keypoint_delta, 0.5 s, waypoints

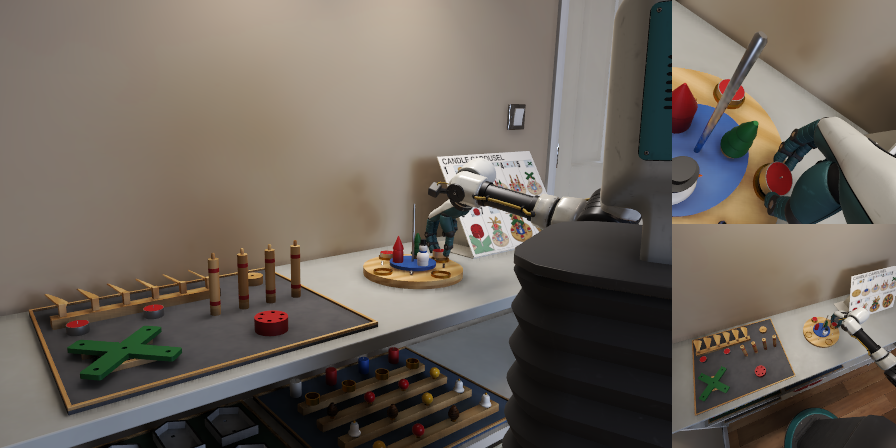R 263 335 1323, 0 100 1, -42 -1 91, 31, tips 15 23 124, 24 69 126, 6 69 126, -10 43 56, -22 42 51. Base. Camera 1205, 0 20 98, 100 0 0

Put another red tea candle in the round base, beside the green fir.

R500504500495500512508501485t501512498i499493499m500494498r500499500l500500500 B500500500
